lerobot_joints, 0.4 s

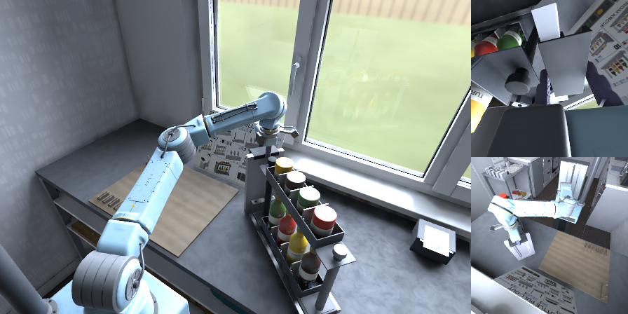R joints -24 76 -100 66 34 132 126, 685 -71 301, 2 0 -100, 63 78 1, 48. Torso joints 586. Base. Camera -80 -416 886, 69 43 -58, 54 -84 1
{"j1.pos": -23.5, "j2.pos": 76.0, "j3.pos": -100.5, "j4.pos": 66.0, "j5.pos": 33.7, "j6.pos": 131.8, "j7.pos": 125.9, "grip.pos": 66, "t1.pos": 586.2, "forward.pos": 0.0, "left.pos": 0.0, "turn_left.pos": 0.0}

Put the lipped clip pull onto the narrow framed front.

{"j1.pos": -23.0, "j2.pos": 75.3, "j3.pos": -99.7, "j4.pos": 64.8, "j5.pos": 31.9, "j6.pos": 132.6, "j7.pos": 125.7, "grip.pos": 54, "t1.pos": 587.1, "forward.pos": 0.0, "left.pos": -0.2, "turn_left.pos": 0.0}
